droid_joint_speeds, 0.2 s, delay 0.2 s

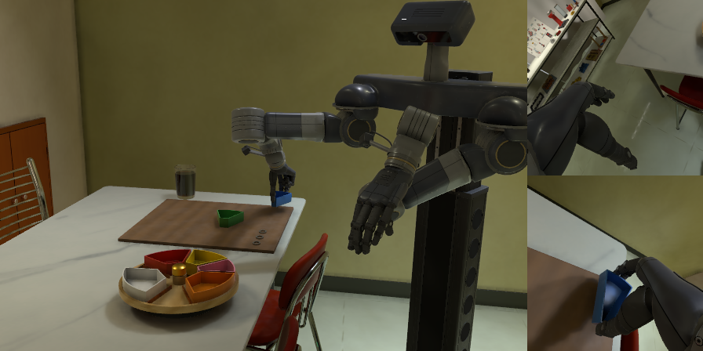R joints 39 90 111 104 -100 -35 24, -13 -593 72, 0 0 -100, -93 -37 0, 83, tips 15 -1 125, 24 97 125, 6 97 125, -9 40 59, -21 40 54. L joints -48 65 48 110 -48 -106 -30, 493 144 243, 0 0 -100, -100 -1 0, 96, tips 15 12 123, 21 -106 124, 4 -106 125, -12 -107 122, -28 -104 102. Torso joints 582. Base. Camera 1372 729 627, -68 -69 -25, -71 70 1

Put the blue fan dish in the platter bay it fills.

[0.00, 0.00, 0.00, 0.00, 0.00, 0.00, 0.00, 0.29, 0.000, 0.000, 0.000, 0.000, 0.000, 0.000, 0.000, 0.000, 0.000, -0.001, 0.011, -0.007, -0.001, 0.002, -0.005, 0.00, 0.00, 0.00, 0.00, 0.00, 0.00, 0.00, 0.00, 0.000, 0.000, 0.000, 0.000, 0.000, 0.000, 0.000, 0.000, 0.000, 0.000, 0.000, 0.000, 0.000, 0.000, 0.000, 0.000, 0.000, 0.000, 0.00]
